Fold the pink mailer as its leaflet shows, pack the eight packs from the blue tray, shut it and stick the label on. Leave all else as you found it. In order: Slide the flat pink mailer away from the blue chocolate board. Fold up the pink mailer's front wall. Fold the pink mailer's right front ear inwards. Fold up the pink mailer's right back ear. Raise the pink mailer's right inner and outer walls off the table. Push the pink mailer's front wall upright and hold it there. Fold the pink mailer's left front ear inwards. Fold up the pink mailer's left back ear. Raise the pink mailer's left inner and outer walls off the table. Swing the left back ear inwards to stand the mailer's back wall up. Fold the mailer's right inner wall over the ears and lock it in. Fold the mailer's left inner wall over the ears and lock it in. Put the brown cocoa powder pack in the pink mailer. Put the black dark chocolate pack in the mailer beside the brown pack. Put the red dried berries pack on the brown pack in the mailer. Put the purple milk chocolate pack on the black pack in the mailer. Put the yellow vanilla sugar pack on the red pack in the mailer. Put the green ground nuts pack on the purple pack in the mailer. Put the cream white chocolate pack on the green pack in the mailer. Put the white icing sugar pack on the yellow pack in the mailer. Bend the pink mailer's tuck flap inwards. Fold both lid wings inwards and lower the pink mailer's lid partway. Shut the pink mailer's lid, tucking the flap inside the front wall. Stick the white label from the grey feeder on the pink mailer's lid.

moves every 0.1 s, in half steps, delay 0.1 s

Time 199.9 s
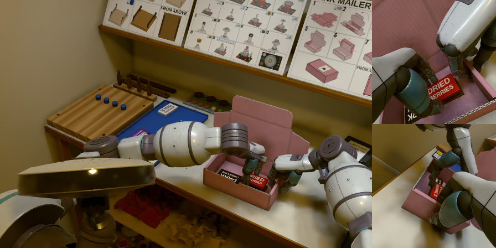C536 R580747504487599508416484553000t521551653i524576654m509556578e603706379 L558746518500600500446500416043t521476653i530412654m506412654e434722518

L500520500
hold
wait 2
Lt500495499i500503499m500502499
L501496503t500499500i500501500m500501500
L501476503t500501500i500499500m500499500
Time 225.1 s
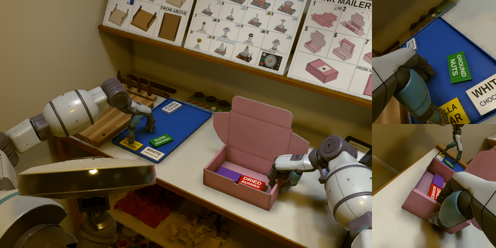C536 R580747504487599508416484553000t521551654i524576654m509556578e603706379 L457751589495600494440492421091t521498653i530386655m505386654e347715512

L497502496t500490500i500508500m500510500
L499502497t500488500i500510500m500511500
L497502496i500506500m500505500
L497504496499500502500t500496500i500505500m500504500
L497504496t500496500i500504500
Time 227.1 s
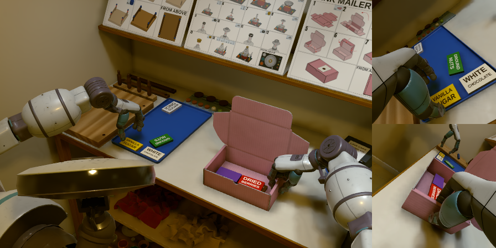C536 R580747504487599508416484553000t521551654i524577654m509556578e603706379 L448740578500600500439500421062t521484653i530401655m506401654e333709505

L517506520496500503500t500502500i500498500m500498501
L534512538492498507500t500505500i500494500m500494501e559512535
L544518545489498508500t500508500i500491500m500491500e573510542
L544516545489498508500t500510500i500490500m500490500
L542514542491498509500t500510500i500491500m500491500
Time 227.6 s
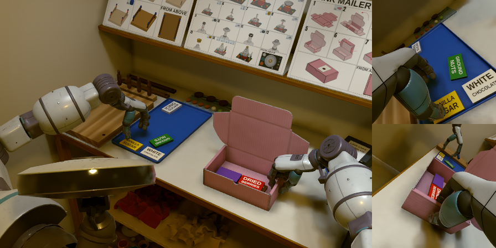C536 R580747504487599508416484553000t521551654i524576654m509556578e603706379 L454742584496600495440493420072t521488654i530395655m505395655e343711510

L540514541492500507500
L531518532495500506500
L520524522497500505500
L508526511499500502500
L502528501
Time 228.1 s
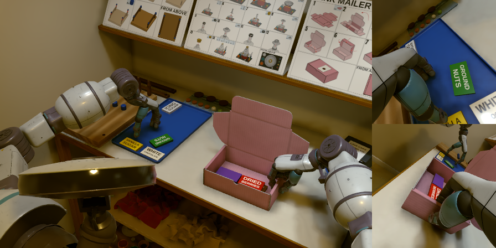C536 R580747504487599508416485553000t521551654i524576654m509556578e603706379 L462746592491599487441484421091t521498654i530387655m505386655e359714517

L494518495
L488508489
L482508486
L480508485
L480508485
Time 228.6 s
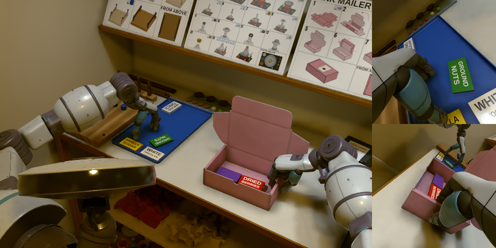C536 R580747504487599508416484553000t521551654i524577654m509556578e603706379 L461750592491599488441485421092t521498654i530386655m506385654e356715516

L485508486
L491506491m500502500
hold
hold
L498506499m501502500
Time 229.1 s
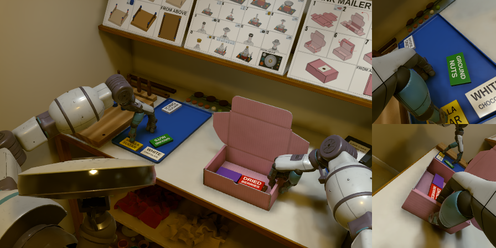C536 R580747504487599508416484553000t521551654i524577654m509556578e603706379 L458750589491599488441485421092t521498654i530386655m506386654e352715514

L498502499
L498482499
L498462499499502502500i499501500m499500500e504478506
L497460496500512500500m499499500e496478503
L495476493499526497500
L493494492500534496500
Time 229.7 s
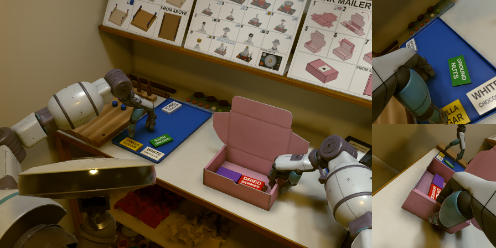C536 R580747504487599508416484553000t521551654i524577654m509556578e603706379 L457744588490599488438484423091t521498654i529386655m506387654e352712515

L491500491500538496500
L491500491500538496500
L489500490498538495500
L489500490498538495500
L489498490500538496500i501500500
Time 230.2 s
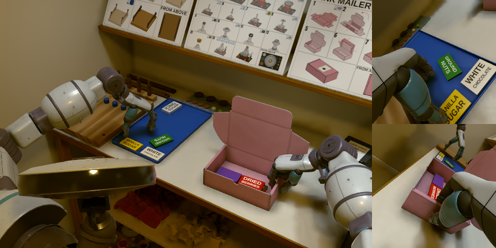C536 R580747504487599508416484553000t521551654i524577654m509556578e603706379 L455743586490599492415487449091t521498654i529386655m506386654e349713513

L492500489500540496500
L492500489498540495500
L491502491498538495500
L491502491500538496500
L489500490499538497500e509498505
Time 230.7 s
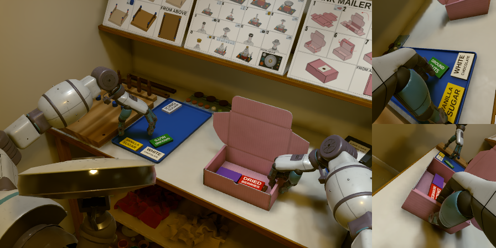C536 R580747504487599508416484553000t521551654i524576654m509556578e603706379 L453743583492600495402492480091t521498654i530386655m506386654e349715513

L490498488499538497500
L491498491500538496500
L491500491500538496500
L491502491499538497500
L492502489499538497500
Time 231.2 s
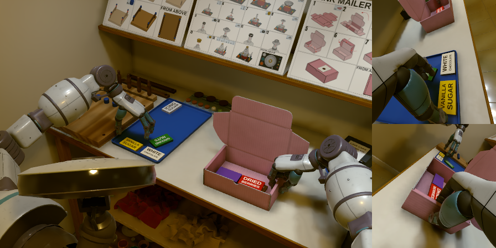C536 R580747504487599508416484553000t521551654i524576654m509556578e603706379 L450743581496600499401496516091t521498654i530386655m506386654e351715514

L492500489499538497500
L491500491499538497500
L493504492499534497500
L495510493499528497500e513500505
L496522495500516500500e507500504
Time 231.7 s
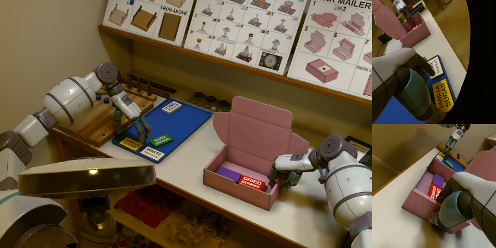C536 R580747504487599508416484553000t521551654i524576654m509556578e603706379 L448743578500600500415500552091t521498654i530386655m506386654e356717516

L498532499499506502500
L500532500
L502524501
L500518500
L500518500
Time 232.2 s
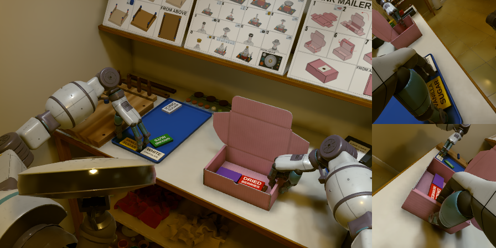C536 R580747504487599508416484553000t521551654i524576654m509556578e603706379 L447749577500600500419500558091t521498654i530386655m506386654e357718516

hold
hold
L500500500
hold
Li500502500m500502500
Lt500496500i500505500m500505500
